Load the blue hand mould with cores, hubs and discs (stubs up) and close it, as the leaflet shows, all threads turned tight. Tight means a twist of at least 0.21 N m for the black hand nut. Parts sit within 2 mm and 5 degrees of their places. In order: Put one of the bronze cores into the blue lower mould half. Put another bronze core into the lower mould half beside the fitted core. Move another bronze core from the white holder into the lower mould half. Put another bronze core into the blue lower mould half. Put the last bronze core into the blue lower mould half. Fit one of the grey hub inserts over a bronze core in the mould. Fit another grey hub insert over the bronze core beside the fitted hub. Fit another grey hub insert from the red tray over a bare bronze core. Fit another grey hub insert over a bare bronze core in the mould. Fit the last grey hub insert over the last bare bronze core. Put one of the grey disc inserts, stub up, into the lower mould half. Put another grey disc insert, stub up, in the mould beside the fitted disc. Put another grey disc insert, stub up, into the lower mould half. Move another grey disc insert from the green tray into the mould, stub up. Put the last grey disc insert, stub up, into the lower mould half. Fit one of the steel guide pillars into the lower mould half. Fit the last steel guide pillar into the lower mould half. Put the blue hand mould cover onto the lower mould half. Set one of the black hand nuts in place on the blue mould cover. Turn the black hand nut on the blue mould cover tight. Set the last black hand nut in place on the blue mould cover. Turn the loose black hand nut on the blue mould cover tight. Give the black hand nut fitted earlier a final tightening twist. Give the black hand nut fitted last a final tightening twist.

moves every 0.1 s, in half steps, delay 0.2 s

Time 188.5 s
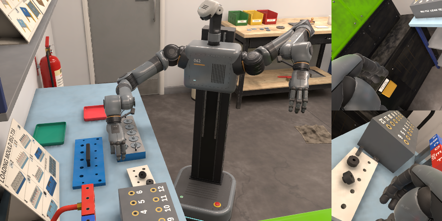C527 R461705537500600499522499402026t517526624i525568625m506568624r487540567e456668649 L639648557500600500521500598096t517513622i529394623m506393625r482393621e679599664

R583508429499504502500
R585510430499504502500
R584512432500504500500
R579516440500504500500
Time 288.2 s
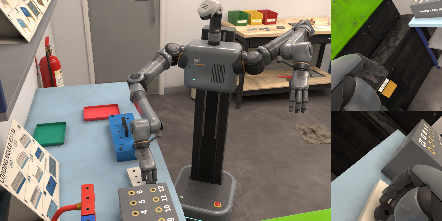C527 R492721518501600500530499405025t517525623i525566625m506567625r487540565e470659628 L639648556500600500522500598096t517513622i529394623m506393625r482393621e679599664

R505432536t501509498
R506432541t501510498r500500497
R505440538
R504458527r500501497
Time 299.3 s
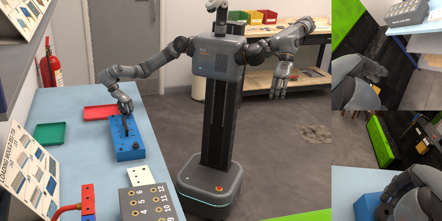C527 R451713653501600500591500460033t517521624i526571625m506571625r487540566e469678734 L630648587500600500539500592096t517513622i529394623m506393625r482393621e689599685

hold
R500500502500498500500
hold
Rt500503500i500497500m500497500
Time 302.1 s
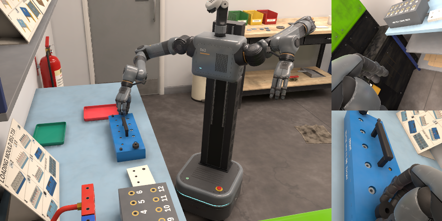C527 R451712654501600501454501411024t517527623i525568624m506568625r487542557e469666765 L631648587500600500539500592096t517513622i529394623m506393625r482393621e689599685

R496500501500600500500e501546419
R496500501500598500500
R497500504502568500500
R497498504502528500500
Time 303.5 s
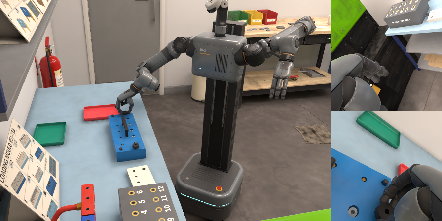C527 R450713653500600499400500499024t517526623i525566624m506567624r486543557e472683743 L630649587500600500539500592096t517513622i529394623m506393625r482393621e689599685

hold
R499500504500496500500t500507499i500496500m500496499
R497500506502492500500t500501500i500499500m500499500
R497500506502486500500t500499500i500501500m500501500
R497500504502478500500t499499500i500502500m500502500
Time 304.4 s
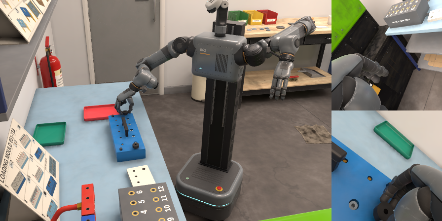C527 R450713654501600500405501469030t516523624i525569625m506569625r486543556e471680749 L631649587500600500539500592096t517513622i529394623m506393625r482393621e689599685

R502498500500398500500
R502498498498398500500
R502498498498402498500
R500496500498408498500i500498499
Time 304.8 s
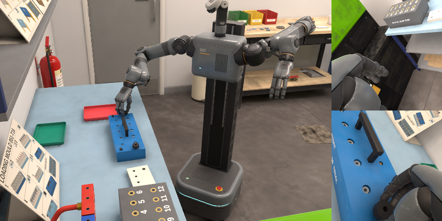C527 R450713654500600501452501412031t516523624i526571625m506570625r486543556e469666765 L630648587500600500539500592096t517513622i529394623m506393625r482393621e689599685

R498496500498412500500e484476477
R498498500498410500500
R500496500498406500500
R500496500498402498500
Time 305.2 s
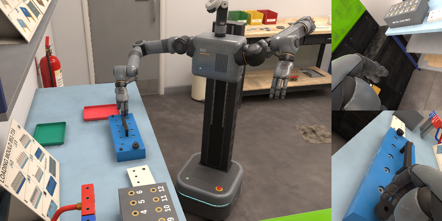C527 R450713654500600501520501402031t516523624i526571624m506570625r486543556e465655764 L631648587500600500539500592096t517513622i529394623m506393625r482393621e689599685

R500498500500400498500i500497500
R500498500500400500500
R500498500502400500500i500497500
R500498502502400502500i500497499
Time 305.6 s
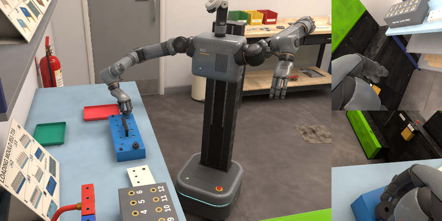C527 R450713654501600500581499442031t516523624i526570624m506570625r486543556e462661749 L630648587500600500539500592096t517513622i529394623m506393625r482393621e689599685

R500498502502424502500
R500500502502464500500
R498500502i500499500
hold
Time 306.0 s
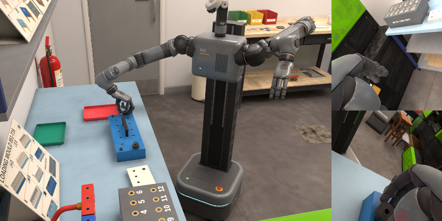C527 R450712654501600500600499501030t516523624i525568624m506570625r486543556e462663730 L631649587500600500539500592096t517513622i529394623m506393625r482393621e689599685

Ri500500501
hold
Rt501503500i500501500r500497511
R500500498500502500500t501505500i500502500
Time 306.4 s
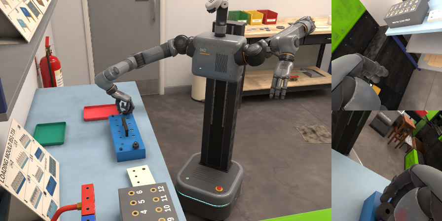C527 R450712654501600500600499502030t516523624i526569624m506570625r486543556e462663729 L630648587500600500539500592096t517513622i529394623m506393625r482393621e689599685

R502500498498504500500t501505500
R502500498498506500500t500504500
R502500500500508500500t500503499i500498500m500498499r500501500
R502500500500512500500t501508498i500495499m500495499r500500497
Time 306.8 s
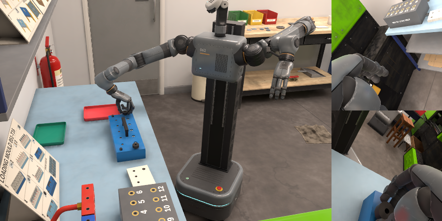C527 R450712654501600499600499500028t517526624i526570625m506570625r487540567e462663729 L630648587500600500539500592096t517513622i529394623m506393625r482393621e689599685

R502500500500522500500t501513497i499493499m500494498
R500500500500552500500r500500497
R500500500500584500500t502513497m500495499r500500497e499492579
R502500500498596500500t501511497r500500497
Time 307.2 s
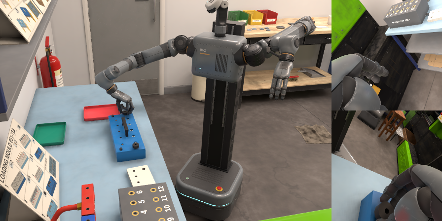C527 R450712654500600500599500484025t516527623i525568624m506568624r487540564e462663732 L630648587500600500539500592096t517513622i529394623m506393625r482393621e689599685

R502500500498592500500t501510498i500495499r500500497
R500500498498570500500t501511497r500500497
R500500498498546500500t502512497i500494499m500494498
R500500498498534500500t501511497i500495499m500495498r500501497
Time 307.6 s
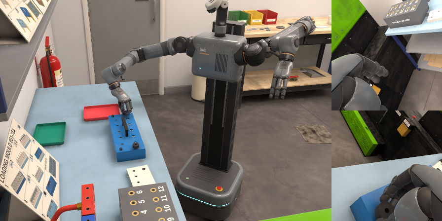C527 R450712654500600500567500425025t516527623i525569625m506568625r487540561e462661750 L630648587500600500539500592096t517513622i529394623m506393625r482393621e689599685

R500500498500532498500t501509498i500496499m500496499
R498500498500532500500
R498500498500538500500m500497499r500501499
R498500500500558500500t501511497
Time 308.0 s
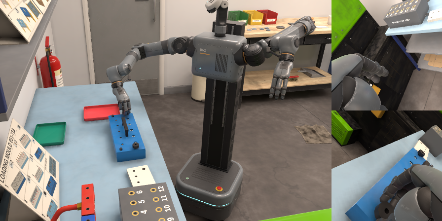C527 R450712654501600500544500410025t517527624i525568625m506568624r487541558e464658758 L630648587500600500539500592096t517513622i529394623m506393625r482393621e689599685

R500502498500578500500r500501499e515502537
R500502498498586500500i500495499m500496498r500501499e521530530
R500502498498590500500t501512497m500495498
R498502498500592500500t501513497
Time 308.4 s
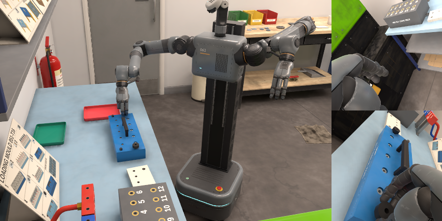C527 R450713654500600500497500400025t517527623i525568624m506568624r487542557e465656764 L631648587500600500539500592096t517513622i529394623m506393625r482393621e689599685

R498502498500596500500i500494499
R498502500500600500500
R496502499500600500500
R496502499500600500500e503554419
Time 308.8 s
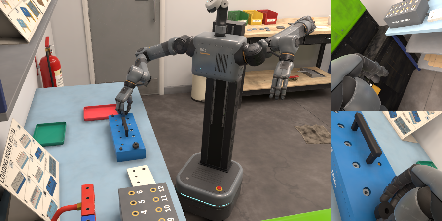C527 R451712654501600500432500426024t516527623i525568625m506568624r486543556e469667764 L631648587500600500539500592096t517513622i529394623m506393625r482393621e689598685

R496502499502600500500
R498502500502574500500e506532426
R498500502502534500500
L498500502
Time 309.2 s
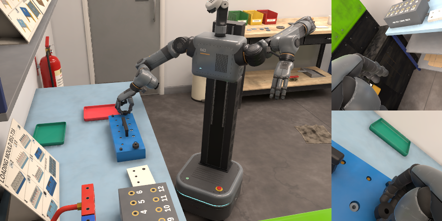C527 R451712653500600499401500490024t516527623i525568625m506568624r486543556e471680748 L631648587500600500539500592096t517513622i529394623m506393625r482393621e689599685

hold
Ri500495499
Rt501506499i500498500m500498500
R498502502502496500500t499500500i500501500m500501500
R498502502502490500500t500499500
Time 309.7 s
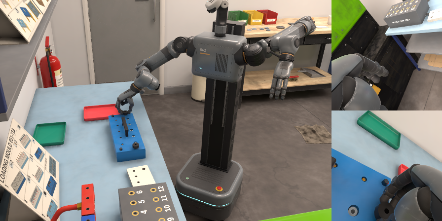C527 R451712653500600499400500498025t516527623i525568625m506568624r486543556e471681744 L630649587500600500539500592096t517513622i529394623m506393625r482393621e689599685

R498502502502486498500t500499500i500502500m500502500
R498502502502462498500t500498500i500502500m500503500
R500502502502428500500i500502500m500501500
R501500504502406500500 L502498502
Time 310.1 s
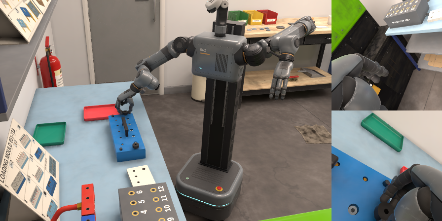C527 R450712653500600499400500492028t516524624i526569625m506569624r486543556e471680745 L630648587500600500539500592096t517513622i529394623m506393625r482393621e689599685

R501500504500400500500e491432580
R500500502500398500500t500499500r500499502
R500498500500398500500m500501500r500499505
R500498498500404500500r500499505
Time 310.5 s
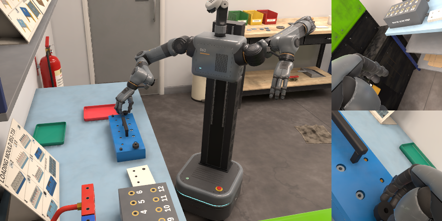C527 R450713654500600500425500434031t516523624i526571625m506570624r486543556e469669761 L630648587500600500539500592096t517513622i529394623m506393625r482393621e689599685

R498498500500412500500r500499505
R496498501500416500500t501500500r500499505
R496500501500414500500r500499504e487496471
R498498500500412498500r500499503
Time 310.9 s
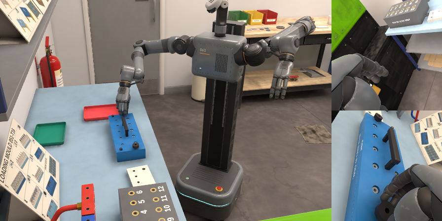C527 R450713654500600501487501401032t516522624i526571625m506571624r487541561e465653766 L631648587500600500539500592096t517513622i529394623m506393625r482393621e689599685

R500498500500408498500
R500498500500404498500
R502498500500400498500
R502498498502398500500
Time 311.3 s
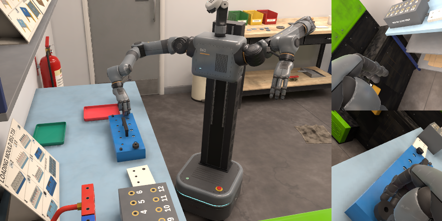C527 R450713654499600500552500415033t517522624i526571625m506571624r487540566e463657757 L631648587500600500539500592096t517513622i529394623m506393625r482393621e689599685

R500500498502400500500
R500500500502404500500
R500498500502438500500r500500501
R500498500502478502500
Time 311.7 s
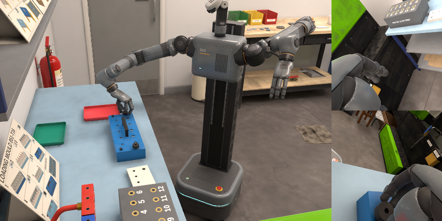C527 R450713654500600499597499474032t517522624i526571625m506571624r487540566e461662737 L630648587500600500539500592096t517513622i529394623m506393625r482393621e689599685

R500500502502496502500
hold
R500500502t500503500i500497500m500499501
R500500502502502500500t500506500i499494500m500496501
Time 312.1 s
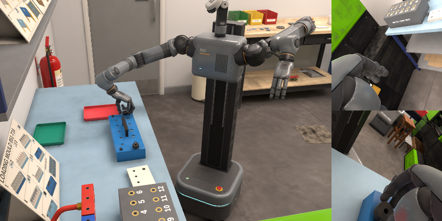C527 R450713654500600499600500502032t517522624i526571625m506571624r487540567e461663729 L631648587500600500539500592096t517513622i529394623m506393625r482393621e689599685

R500500502502506500500m500495500
R500498502502506500500t500505500i500499500m500494500 L500500500
R498498502500506500500t500503499i500498499m500498499
R498500502500512500500t501509498i500495499m500496498r500501498
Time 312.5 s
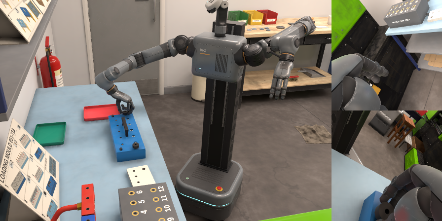C527 R450713654500600500600500500027t517525624i525568625m506569625r487540567e461663729 L631648587500600500539500592096t517513622i529394623m506393625r482393621e689599685

R500500502500522500500t502512496i499493498m500494497r500500497
R500500500500550500500t502513496i499492498m500492497
R500500500500580500500t502512497r500500497e498488575
R500498500498596500500r500500497
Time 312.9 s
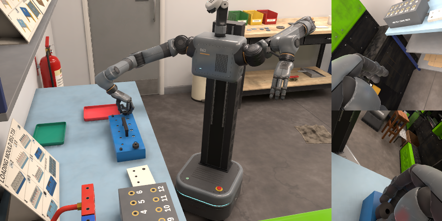C527 R450713654500600501600500490025t516527624i525567625m506569625r487541565e461663732 L631648587500600500539500592096t517513622i529394623m506393625r482393621e689599685

R498500500498600500500r500500497
R498500500498600502500r500500497
R496500501500598502500
R496500501498592502500r500501497
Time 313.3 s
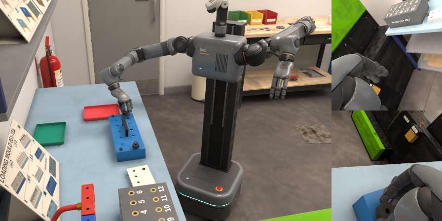C527 R450713654501600501572501430024t517527623i525567625m506569625r487540562e462659750 L631648587500600500539500592096t517513622i529394623m506393625r482393621e689599685

R496500499498586502500e512472545
R498500500498584500500
R498500500498584500500t500511497r500501498
R496500501500588502500e513550507
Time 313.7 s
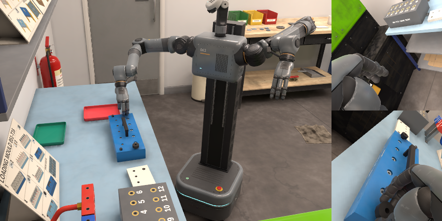C527 R451713654500600502509502400024t518528623i525568625m506568625r487541558e464651764 L631649587500600500539500592096t517513622i529394623m506393625r482393621e689599685

R496502501500594502500
R496502501500598502500
R496500501500600502500
R495500503500600502500
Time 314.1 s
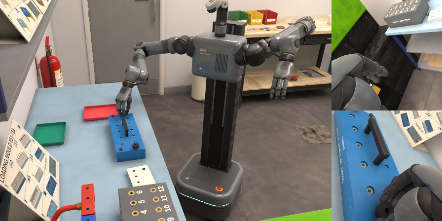C527 R451713654501600501445501416024t518527623i525568625m506568625r487542556e467660765 L631649587500600500539500592096t517513622i529394623m506393625r482393621e689599685

R495500503502600502500
R495500503502586500500
R497500504502548500500t499513496m500495498r500501500
R497500506502516500500 L497498504
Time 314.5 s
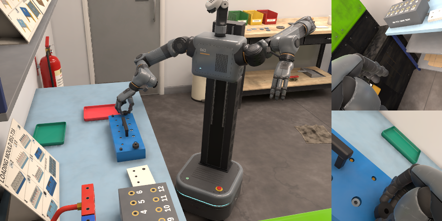C527 R450713653501600500403501477024t518526623i525567625m506567624r487542556e469676750 L631649587500600500539500592096t517513622i529394623m506393625r482393621e689599685

R499500506 L499498504
hold
R500500502500500500500
hold
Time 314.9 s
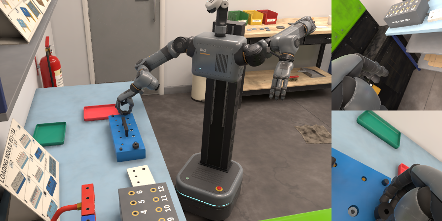C527 R450713653501600500400501499024t517526623i525567625m506567624r486543556e470680744 L630649587500600500539500592096t517513622i529394623m506393625r482393621e689599685

hold
hold
R500500502500500500500
hold
hold
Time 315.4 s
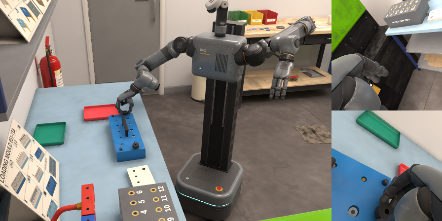C527 R450713653500600499400500499024t517526623i525566625m506567624r486543556e470680743 L631649587500600500539500592096t517513622i529394623m506393625r482393621e689599685

hold
R499500504502496500500t499511498i500495499m500496499
R497500506504492501500t500505499i500498499m500498499
R497500506504488499500t500499500i500501500m500501500
R499500506502478498500t500499500
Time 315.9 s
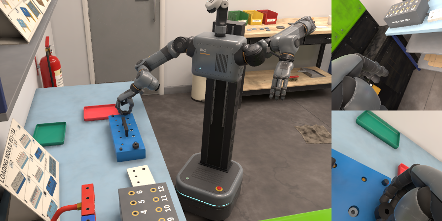C527 R450713653500600499400500499024t517526623i525567625m506567624r486543556e470680744 L631649587500600500539500592096t517513622i529394623m506393625r482393621e689599685

R499500506500446500500t500499500i500502500m500502500
R499500504500414500500t500499500i500502500m500503500
R502500502502400498500
R502500500500398498500e491426570
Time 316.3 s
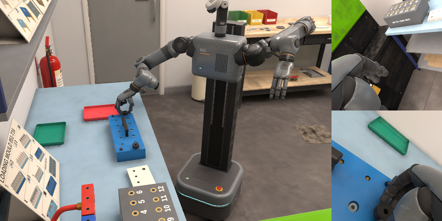C527 R450713654500600500403500477028t517523623i525568625m506568624r486543556e469676750 L631649587500600500539500592096t517513622i529394623m506393625r482393621e689599685

R502500498500398498500
R502500500500398500500
R500498500498404500500
R498498500498412498500i500498500
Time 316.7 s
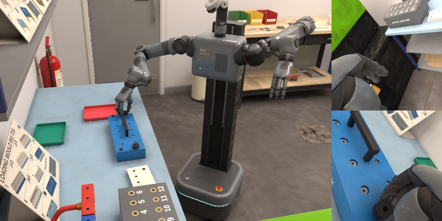C527 R450713654500600502444502417031t517523623i526571625m506570624r486543556e467661765 L630648587500600500539500592096t517513622i529394623m506393625r482393621e689599685

R498496500498416498500
R498498500498416500500i500497500
R500498500500414500500i500497499
R500498500500408498500i500497499
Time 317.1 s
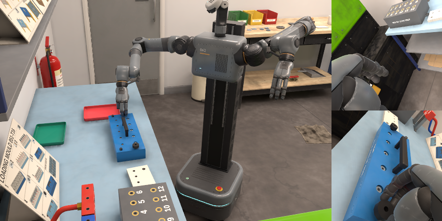C527 R450713654500600502509501400032t517523623i526572625m506570624r486543556e464650763 L631648587500600500539500592096t517513622i529394623m506393625r482393621e689599685

R500498500500402498500
R500498500500400498500i500496499
R500500500500400500500
R500500502502400500500
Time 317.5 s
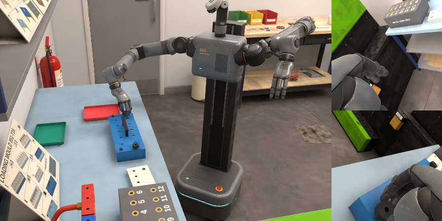C527 R450713654500600501571500430031t517523623i526570625m506571624r486543556e462658751 L631648587500600500539500592096t517513622i529394623m506393625r482393621e689599685

R500498502502412500500
R498498500502450500500
Ri500499500
Ri500500501
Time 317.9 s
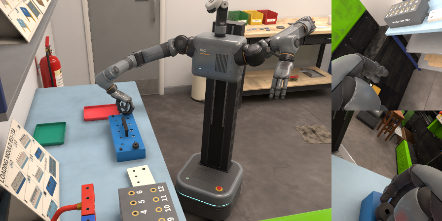C527 R450713654501600500600499495030t517523623i525568624m506571624r486543556e461662731 L631649587500600500539500592096t517513622i529394623m506393625r482393621e689599685

hold
hold
Ri500501500
R500502500m500499500 L500500500
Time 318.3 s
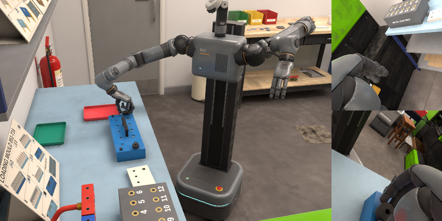C527 R450713654501600501600499502030t517523623i525569625m506571624r486543556e461662729 L631648587500600500539500592096t517513622i529394623m506393625r482393621e689599685

hold
hold
hold
R500500498498502500500i500498500m500501500r500498505
R500498498498504500500t499504500i499494500r500497510
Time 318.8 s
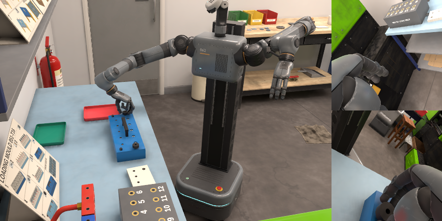C527 R450713654500600501600500501031t517523623i526570625m506570624r486543556e461662729 L630648587500600500539500592096t517513622i529394623m506393625r482393621e689599685

R502498500498506500500i500497500
R502500500500508502500t500504500i500500499
R500500500500512500500t500501500i500496499m500499500
R500500500500522500500t501506499i499494499m500497499r500500499
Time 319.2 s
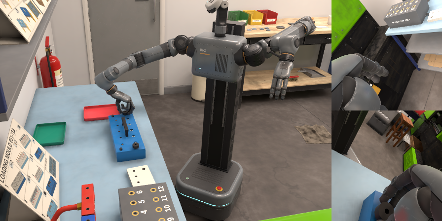C527 R450713654501600500600499499028t517525623i525568625m506571624r487540565e461662730 L631648587500600500539500592096t517513622i529394623m506393625r482393621e689599685

R500500498500552500500t501510498i499491499m500495499r500500497
R500500500498582500500t502511497i499492498e499488579
R498500500498596500500t501511497m500496499r500500497
R498500498498594500500t501512497i499491498r500500497
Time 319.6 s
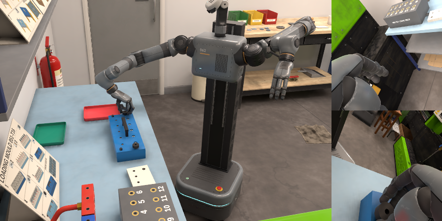C527 R450713654500600500597500477026t517526623i525567625m506569624r487540565e461662736 L631649587500600500539500592096t517513622i529394623m506393625r482393621e689599685

R498498498498572500500t501511498
R498498498498546500500r500500497
R498500498498534500500
R496500497498532500500t502511497r500501497
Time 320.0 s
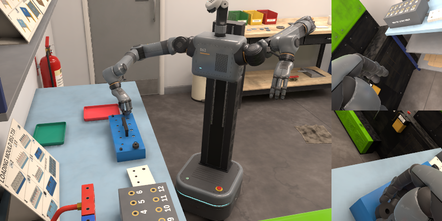C527 R451713654500600500563500422025t517527623i525567625m506569624r487540561e462658753 L631648587500600500539500592096t517513622i529394623m506393625r482393621e689599685

R496500499500534500500
R496500499500536502500
R496500499500554502500r500501499
R496500499500572500500
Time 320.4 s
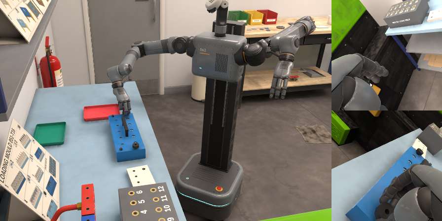C527 R451713654501600500541500409025t517527623i525567625m506568624r487541558e463654759 L631648587500600500539500592096t517513622i529394623m506393625r482393621e689599685

R496502499500580500500e510498524
R498502500500582500500t500512497r500501499
R498502500498584500500
R496502499500590500500
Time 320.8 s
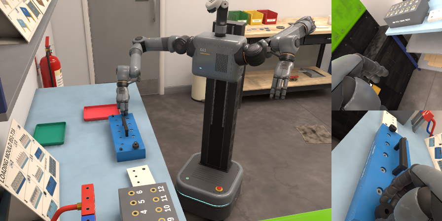C527 R451713654501600501492501400025t518526623i525567625m506568624r487542557e465650765 L631648587500600500539500592096t517513622i529394623m506393625r482393621e689599685

R496502501500598500500
R496502499500600502500
R496502501500600502500
R495500503500600500500
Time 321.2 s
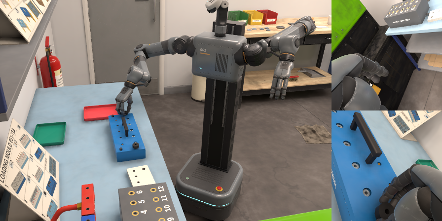C527 R451713653501600500431501428025t517527623i525567625m506568624r486543556e467663763 L631648587500600500539500592096t517513622i529394623m506393625r482393621e689599685

R495500503500586500500
R497500504502548500500
hold
hold
